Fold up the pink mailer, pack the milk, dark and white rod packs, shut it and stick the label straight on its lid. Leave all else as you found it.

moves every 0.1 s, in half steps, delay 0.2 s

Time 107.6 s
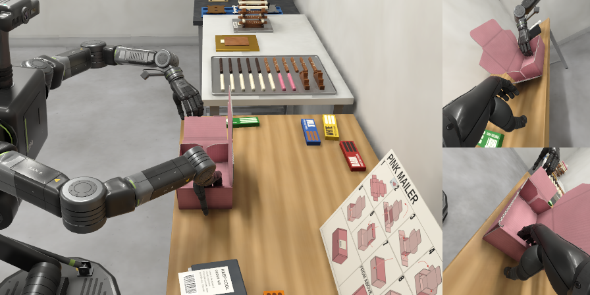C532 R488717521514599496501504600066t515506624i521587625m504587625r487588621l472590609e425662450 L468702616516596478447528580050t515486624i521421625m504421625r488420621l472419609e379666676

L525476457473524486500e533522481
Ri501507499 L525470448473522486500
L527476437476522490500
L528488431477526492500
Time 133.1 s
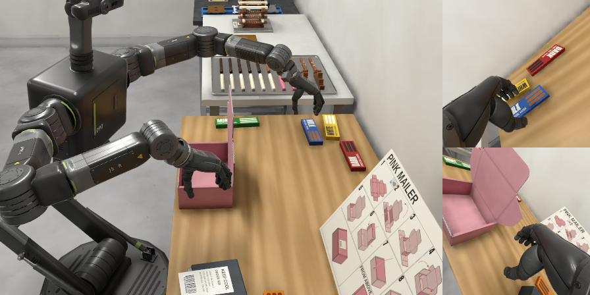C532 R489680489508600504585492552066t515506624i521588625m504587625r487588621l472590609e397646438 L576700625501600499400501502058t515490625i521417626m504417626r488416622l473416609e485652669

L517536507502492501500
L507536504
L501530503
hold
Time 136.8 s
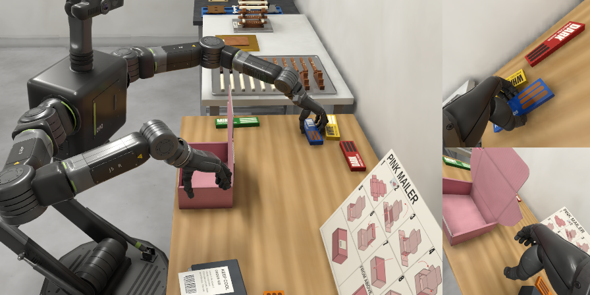C532 R489680489508600504585492552066t515506624i521588625m504587625r487588621l472590609e397646438 L581719627500600500400500495043t516484625i521425625m504425625r487426622l473429610e488658664

L499442502
L498426499
L498416499t499490498
L492416498500502500500
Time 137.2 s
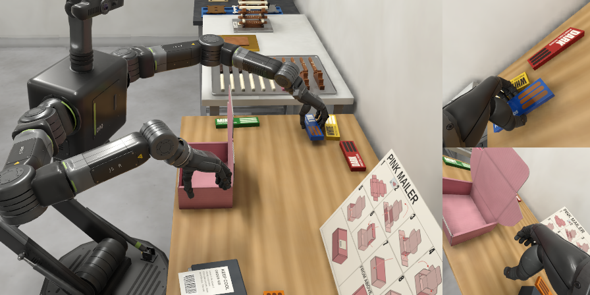C532 R489680489507600504585492552066t515506624i521588625m504587625r487588621l472590609e397646438 L581710627500600500400500495043t516484625i521425625m504425625r487426622l473429610e488655665

L469426490499510497500e481468526
L440436482498520495500
L418444475499526493500
R497498501 L415446473499528493500
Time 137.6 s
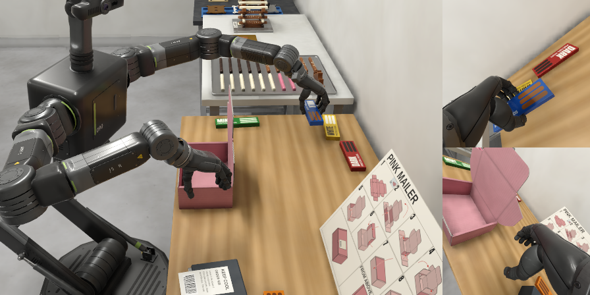C532 R489680489507600504585492552066t515506624i521588625m504587625r487588621l472590609e397646438 L576696625502600500400502501043t515484624i521425625m504425625r487426622l473429610e484649669

L417446472498528495500
L417448472500528496500
L417446472500528496500
L422448472498526495500
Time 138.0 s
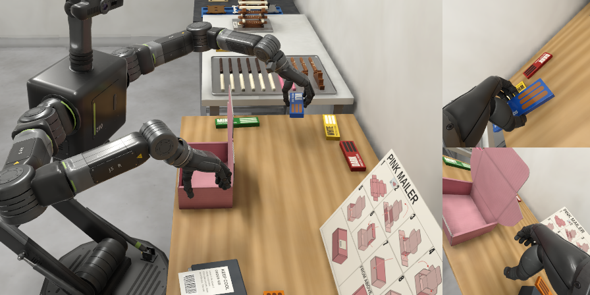C532 R489680489507600504585492552066t515506624i521588625m504587625r487588621l472590609e397646438 L559685619507600499403507521043t515484624i521426625m504425625r487426622l473429610e476648679

L447464481497518496500
hold
hold
hold
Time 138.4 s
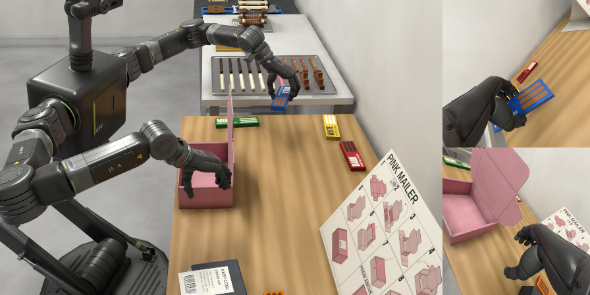C532 R489680489508600504585492552066t515506624i521588625m504587625r487588621l472590609e397646438 L550679616509600497405510531043t515484624i521426625m504425625r487426622l473429610e472647684

hold
hold
B499499501
B495495506
L497496501 B486487517
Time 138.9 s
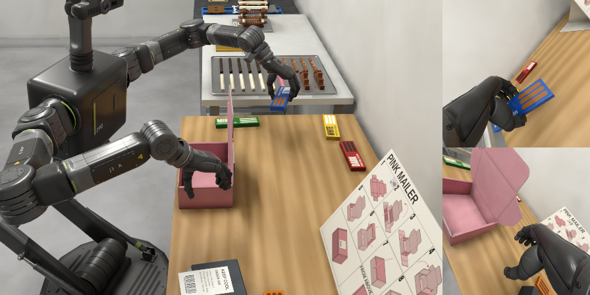C532 R489680489507600504585492552066t515506624i521588625m504587625r487588621l472590609e397646438 L550679616509600497405509531043t515484624i521426625m504425625r487426622l473429610e472647684

B475477531
B465468542
B459462550
B455458555
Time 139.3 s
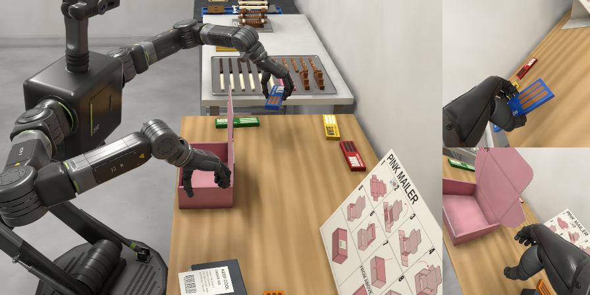C532 R486680492507600504581492558066t515506624i521588625m504587625r487588621l472590609e396646434 L540680622508600497404509525043t515484624i521426625m504425625r487426622l473429610e451647685

B453456558
B454457556
B458460552
B464465545
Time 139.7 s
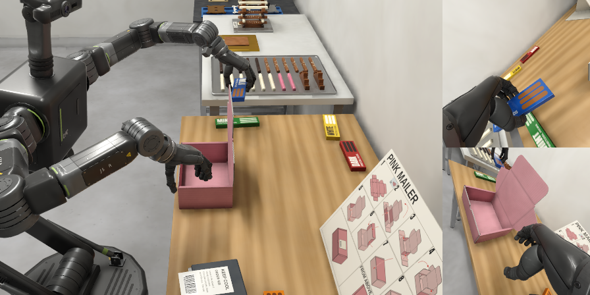C532 R474679496507600505571492570066t515506624i521588625m504587625r487588621l472590609e396646426 L506679634509600499401509509043t515484624i521426625m504425625r487426622l473429610e410647682

B471473536
B481483523
B491492511
hold
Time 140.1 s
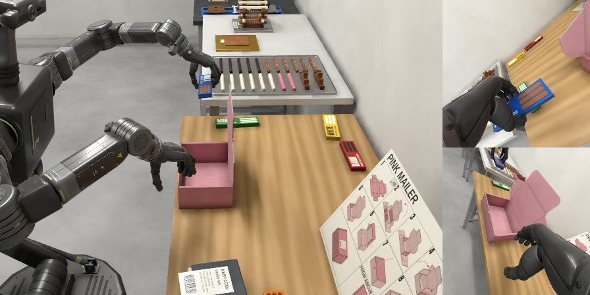C532 R465679498506600506562491578066t515506624i521588625m504587625r487588621l472590609e396646420 L480679638510600500400510497043t515484624i521426625m504425625r487426622l473429610e382647677

hold
hold
hold
hold
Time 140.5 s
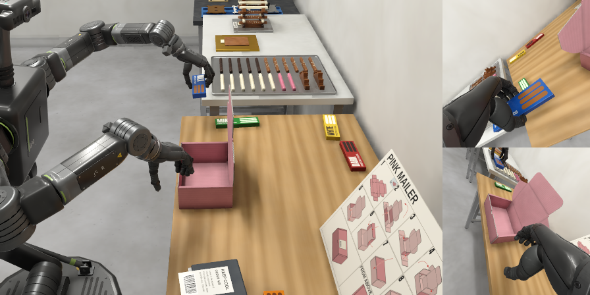C532 R466680499506600506561492578066t515506624i521588625m504587625r487588621l472590609e397646420 L479680640509600500400509496043t515484624i521426625m504425625r487426622l473429610e382647676

hold
hold
hold
hold
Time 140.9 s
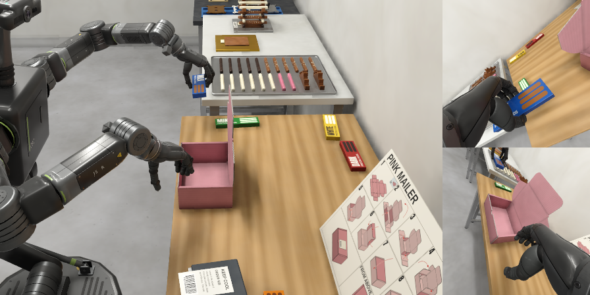C532 R465680499506600506562492578066t515506624i521588625m504587625r487588621l472590609e396646420 L478679640509600500400509496043t515484624i521426625m504425625r487426622l473429610e381647676

hold
L498504456
L503510413501500503500
L505516380
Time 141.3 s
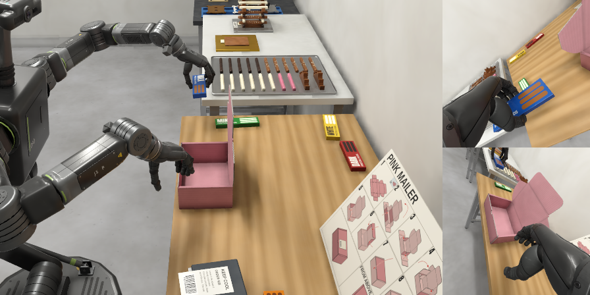C532 R465680499506600506561492578066t515506624i521588625m504587625r487588621l472590609e397646420 L479679639509600500400509496043t515484624i521426625m504425625r487426622l473429610e382647676

L507514379500500504500e569486460
L504516382e570486453
L505514385501500503500e570486449
L503516384501500503500e570490444
